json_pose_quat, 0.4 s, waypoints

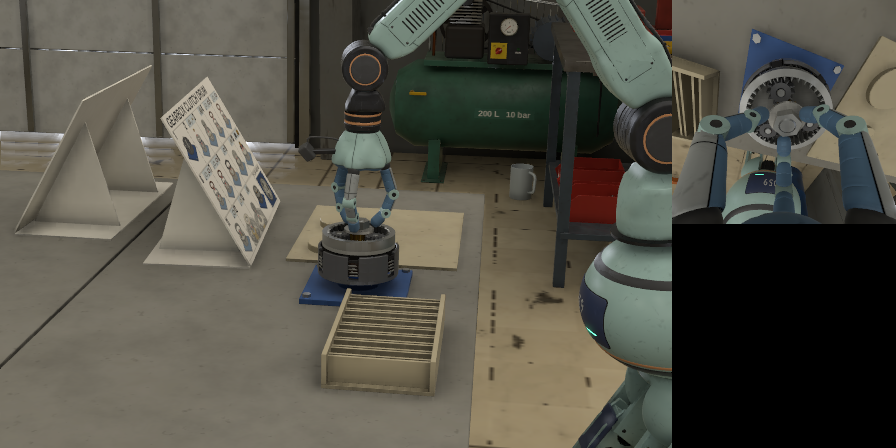R 447 -11 118, 1 -1 -100, -36 -93 1, 39, tips 0 -28 147, 25 14 147, -22 13 146. Base. Camera 548 1740 644, -3 -96 -29, -100 3 1
{"arm": {"position": [0.447, -0.011, 0.118], "rotation": [0.004, 0.983, -0.185, 0.005], "gripper": 0.039, "thumb": [0.000, -0.028, 0.147], "index": [0.025, 0.014, 0.147], "middle": [-0.022, 0.013, 0.146]}, "base": [0.000, 0.000, 0.000]}

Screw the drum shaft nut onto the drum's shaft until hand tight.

{"arm": {"position": [0.447, -0.010, 0.118], "rotation": [0.006, 0.964, 0.267, 0.004], "index": [0.025, 0.013, 0.147], "middle": [-0.023, 0.013, 0.147]}}
